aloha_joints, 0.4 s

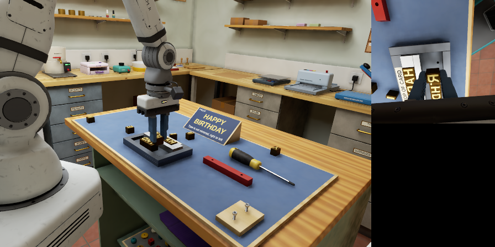R joints 24 15 137 0 28 96, 379 -142 74, 0 0 -100, -87 50 0, 25. Torso joints 542. Base. Camera -251 -420 360, 90 28 -33, 32 -95 5
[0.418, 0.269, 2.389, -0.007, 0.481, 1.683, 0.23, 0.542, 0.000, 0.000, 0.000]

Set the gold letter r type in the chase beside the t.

[0.414, 0.291, 2.396, -0.008, 0.452, 1.685, 0.17, 0.542, 0.000, 0.000, 0.000]
